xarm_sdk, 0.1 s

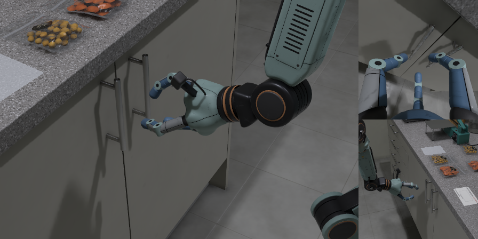R 544 -93 781, 64 -62 -45, -70 -71 -1, 51, tips 0 -34 146, 29 17 146, -29 17 146. Camera 711 709 1424, -19 -75 -63, -97 25 -1
arm.set_servo_cartesian([543.9, -92.6, 780.9, -178.9, -63.1, -45.4])
arm.set_gripper_position(305)
arm.move_thumb(0.0, -33.8, 146.4)
arm.move_index(28.9, 16.6, 146.3)
arm.move_middle(-28.9, 16.8, 146.4)

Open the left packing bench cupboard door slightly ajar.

arm.set_servo_cartesian([558.3, -108.0, 772.8, -179.0, -63.0, -45.3])
arm.move_thumb(0.0, -33.9, 146.2)
arm.move_index(29.4, 17.0, 146.2)
arm.move_middle(-29.0, 17.0, 146.3)
